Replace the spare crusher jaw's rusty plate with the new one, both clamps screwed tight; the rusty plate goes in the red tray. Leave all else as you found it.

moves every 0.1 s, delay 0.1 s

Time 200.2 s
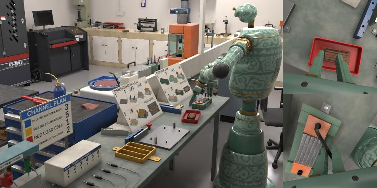C517 R631700881504600499599497512010e671635939 L582683802459590512530500595026e611612727

hold
hold
R491498499499496503500
R494498499499489502500
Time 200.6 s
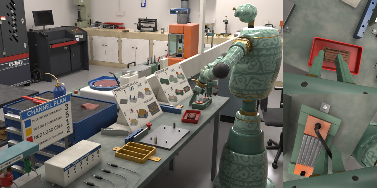C517 R630700881503600499600497509010e672635939 L582683802459590513530500595026e611612727

R497498500500485502500
R500498501500484502500
R502499502500485501500
R504499503500486501500
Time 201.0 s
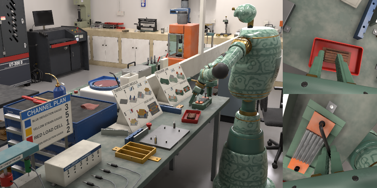C517 R631699881502600499595498532005e672635940 L581684802459591513530500595026e611612727

R504499503500491501500
hold
hold
hold
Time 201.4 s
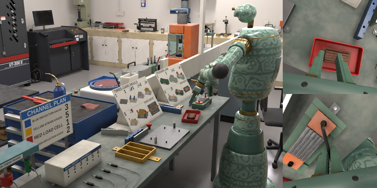C517 R632699881501600498591499541005e673635941 L581684802459591513530500595026e611612727

R500499500
R500497500
R500496500
R500495500
R501492500
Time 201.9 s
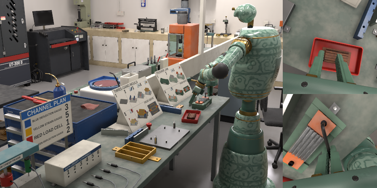C517 R632698882501600499591499541005e672634941 L581684802459591513530500595026e611612727

R501489499500498500500
R498486497500489500500
R495485495500479500500e491494497
R493490493500469500500e491498493
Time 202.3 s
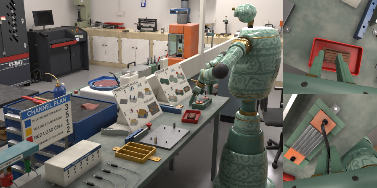C517 R631693881501600499586499551005e670631941 L581684802459591513530500595026e611612727

R491496492500463500500
R491499491500461501500
R491500491500461501500
R491500491500461501500
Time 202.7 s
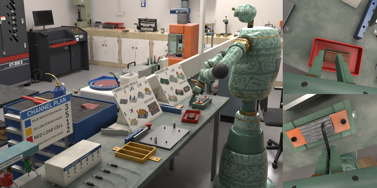C517 R627691877501600500546500589005e666631937 L581684802459591513530500595026e611612727

R491499491500461500500
R491499491500460500500e492502488
R491500491500460500500e494503488
R491500491501461500500e493502489
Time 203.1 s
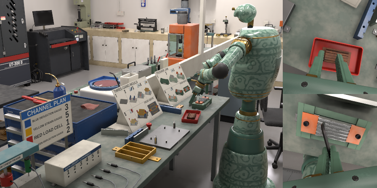C517 R623691873502600500488500599005e662632933 L581684802459591513530500595026e611612727

R491500491500462501500
R493505492500466500500
R494510494500473500500
R497507497500485500500
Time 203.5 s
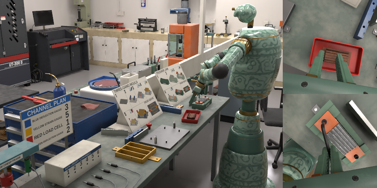C517 R619694870502600502436500577005e660633928 L581684802459591513530500595026e611612727

R499502499
R500500500500499500500
hold
hold
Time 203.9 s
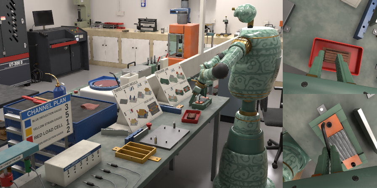C517 R619694869502600502432500574005e660633927 L581684802459591513530500595026e611612727

hold
hold
R501499500
hold
hold
R501500501
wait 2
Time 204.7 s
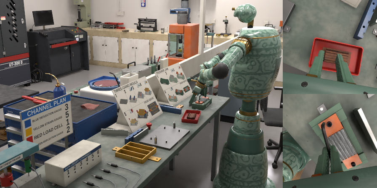C517 R619694869502600502432500574005e660633928 L581684802459591513530500595026e611612727

R501503504501504500500
R502506507501508499500
R502507506501507499500
R501505503
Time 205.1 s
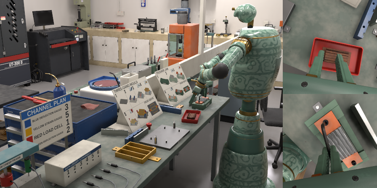C517 R620697872503600503439499579005e661634928 L581684802459591513530500595026e611612727

R500503500
hold
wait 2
R500500501
R500501501
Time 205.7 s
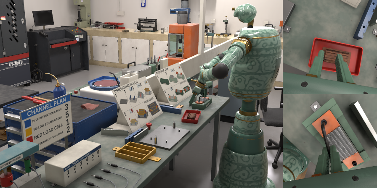C517 R620698872503600503439499579005e661634928 L581684802459591513530500595026e611612727

hold
R501501500
R501501500
hold
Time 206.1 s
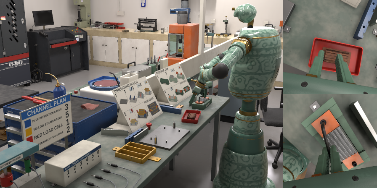C517 R620698872502600503439499579005e661634928 L581684802459591513530500595026e611612727

hold
R500501501
R500501500
hold
R501501499
hold
R501501500
R501502501
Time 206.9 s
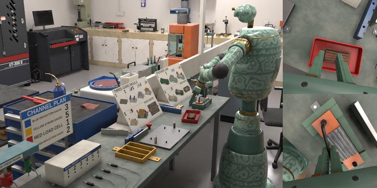C517 R620698872502600503439499579005e661635928 L581684802459591513530500595026e611612727

hold
R500502500
hold
hold
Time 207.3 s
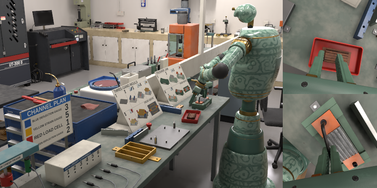C517 R620699872502600503439499579005e661635928 L581684802459591513530500595026e611612727

R500499500
R500497500
R500497500499501500500
R501499499498501501500
hold
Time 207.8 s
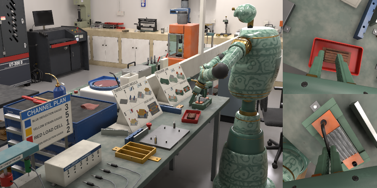C517 R620698872502600502439500580005e662635929 L581684802459591513530500595026e611612727

hold
hold
R500501500
R500502500
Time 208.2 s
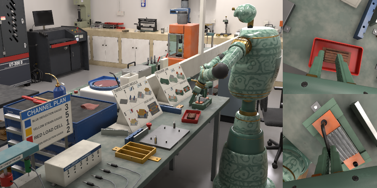C517 R620698872502600501439500580005e662635929 L581684802459591513530500595026e611612727

hold
R500501500
R500501500
R501501500
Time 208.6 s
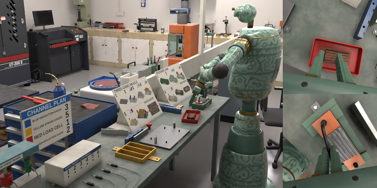C517 R620699872502600501439500580005e662635928 L581684802459591513530500595026e611612727

hold
R500500500
R499500500
R500500499
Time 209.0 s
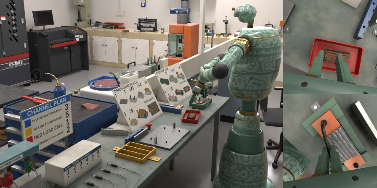C517 R620699872502600501439500580005e662635928 L581684802459591513530500595026e611612727

hold
R501500499
hold
R501500500
R500500500
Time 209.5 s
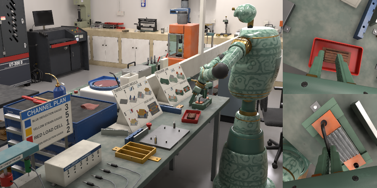C517 R620699871502600501440500580005e662635928 L581684802459591513530500595026e611612727

R500501500
hold
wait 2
R500500500500501500500
R501501499500503500500
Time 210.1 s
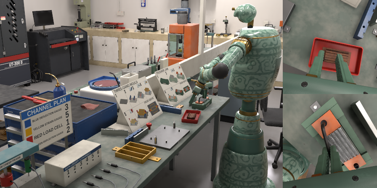C517 R620700871502600501440500580005e662636928 L581684802459591513530500595026e611612727

R502501496500508500500
R504500494500514500500
R504500492500518500500
R504500491500519500500
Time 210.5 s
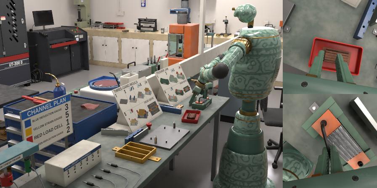C517 R621700870502600502452500588005e662636927 L581684802459591513530500595026e611612727

R504501490499519500500
R503501490499520500500
R502501489499520500500e502506493
R502501489499520500500
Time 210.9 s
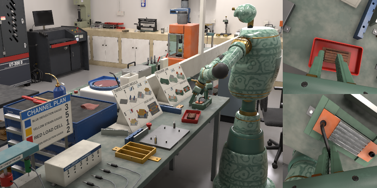C517 R622700866502600501479499598005e662637925 L581684802459591513530500595026e611612727

R501501489499520500500
R500501489499520501500
R500501488499521501500
R499501487499521500500
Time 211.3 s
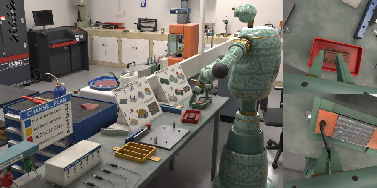C517 R622700863502600501507499600006e661638922 L581684802459591512530500595026e611612727

R498501487499521500500
R497501487499521500500
R496501487499521500500
R495501487499521501500
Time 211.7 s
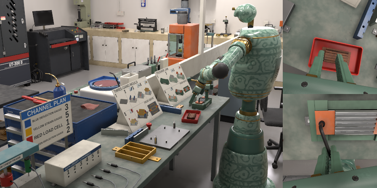C517 R622700859503600500535499594006e660639919 L581684802459591512530500595026e611612727

R494501488499520501500
R493501487499520501500
R492501487499521501500
R491501488499521501500
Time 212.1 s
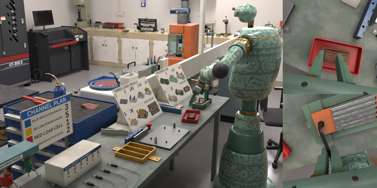C517 R620700856503600500563498578007e658639915 L581683802459590512530500595026e611612727

R490501488499521501500
R489501488498521501500
R488501489498521501500
R487501490499521502500
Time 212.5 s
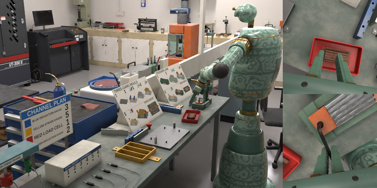C517 R618700853503600499580498559008e657639912 L581683802459590512530500595026e611612727

R486501490499521502500
R485501491499520502500
R486501492499517502500
R486501494499514502500
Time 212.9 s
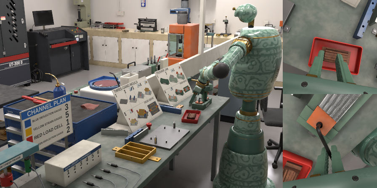C517 R615700851503600499593498536008e656639909 L582683802459590512530500595026e611612727

R486501494499513502500
R486501495500513502500
R486501495500511502500
R486501496499510502500
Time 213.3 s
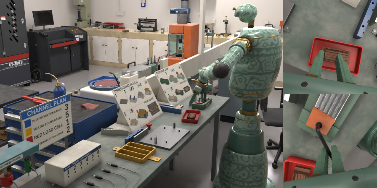C517 R614700850503600499598497520009e656639908 L582683802459590512530500595026e611612727

hold
hold
hold
R492501497500496503500
